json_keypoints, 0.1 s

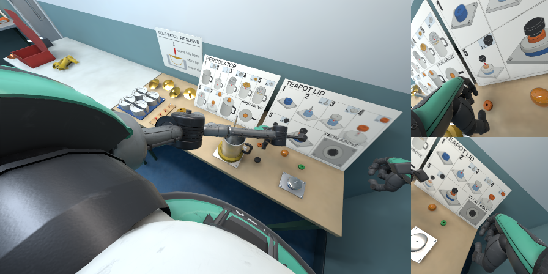R 452 -332 998, 1 1 -100, 100 0 1, 6, tips 17 31 106, 18 63 108, 7 43 74, -10 40 66, -21 39 59. L 544 -8 838, 0 0 -100, -90 -43 0, 22, tips 17 -21 106, 17 -72 107, 6 -44 74, -10 -40 66, -21 -39 60. Base. Head 31 54. Camera 70 37 1433, 49 30 -82, 51 -86 -1
{"right": {"points": [451.1, -333.0, 1118.3, 439.0, -332.2, 998.2, 465.5, -332.1, 998.4], "thumb": [17.5, 31.5, 106.2], "index": [17.8, 62.8, 108.0], "middle": [6.6, 43.1, 74.3], "ring": [-9.7, 39.9, 66.1], "little": [-21.0, 39.1, 59.4]}, "left": {"points": [544.3, -7.9, 958.5, 525.4, -17.0, 838.5, 563.0, 1.1, 838.4], "thumb": [16.9, -21.3, 106.3], "index": [16.7, -72.5, 107.5], "middle": [6.1, -43.6, 74.2], "ring": [-10.0, -40.0, 66.4], "little": [-21.3, -39.0, 59.9]}, "base": [0.0, 0.0, 0.000], "head": [0.538, 0.947]}

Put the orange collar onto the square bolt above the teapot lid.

{"right": {"points": [451.0, -332.8, 1118.4, 439.1, -332.0, 998.3, 465.3, -331.9, 998.5], "thumb": [17.5, 31.0, 106.2], "index": [17.9, 63.1, 107.9], "middle": [6.6, 43.2, 74.5], "ring": [-9.7, 39.8, 65.4], "little": [-20.8, 39.0, 59.5]}, "left": {"points": [545.4, -7.5, 936.1, 526.5, -16.5, 816.2, 563.9, 1.4, 816.1], "thumb": [17.1, -21.3, 106.3], "index": [16.5, -72.0, 107.8], "middle": [6.1, -43.6, 74.3], "ring": [-10.0, -40.1, 66.4], "little": [-20.8, -39.0, 59.7]}}
